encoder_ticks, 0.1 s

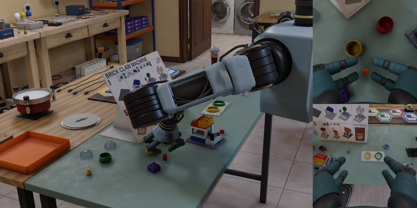R joints 69 111 -71 134 -91 41 -81, 441 -359 262, 66 21 -72, 31 -95 0, 84, tips 19 -51 131, 19 50 131, -19 50 131, -19 -50 131. L joints 67 53 -99 114 -135 51 -44, 468 135 31, 39 -23 -89, -50 -87 0, 24, tips 19 20 109, 19 -20 109, -19 -20 109, -19 20 109. Torso joints 704. Base. Camera -382 1065 669, 64 -68 -35, -74 -67 -4
2833,3312,1244,3571,1010,2512,1128,84,19,-51,131,19,50,131,-19,50,131,-19,-50,131,2811,2646,923,3343,509,2630,1552,24,19,20,109,19,-20,109,-19,-20,109,-19,20,109,704,0,0,2048

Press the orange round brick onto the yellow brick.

2833,3313,1244,3571,1010,2512,1127,84,19,-50,131,19,51,131,-19,50,131,-19,-50,131,2795,2637,918,3326,493,2615,1556,24,19,20,109,19,-20,109,-19,-20,109,-19,21,109,704,0,0,2048
